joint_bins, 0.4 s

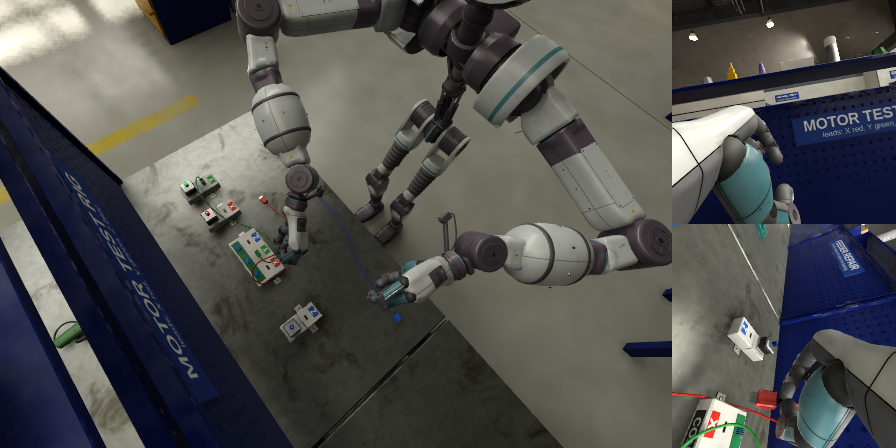R joints 108 26 -115 101 23 -36 36, 782 78 1021, 64 -12 -76, 31 95 11, 0, tips 21 46 133, 28 63 136, 8 54 86. L joints 41 79 -25 125 22 -31 85, 697 347 1268, 66 -38 -65, -74 -17 -65, 18, tips 24 -32 133, 25 -85 135, 9 -55 92. Torso joints 538. Base. Camera 887 359 1969, -30 -25 -92, -77 64 8

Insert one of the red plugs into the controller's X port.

116 126 119 107 96 147 110 0 128 128 128 128 128 128 128 128 127 128 129 128 128 128 128 128 39 128 128 128 128 128 128 128 128 128 128 128 128 128
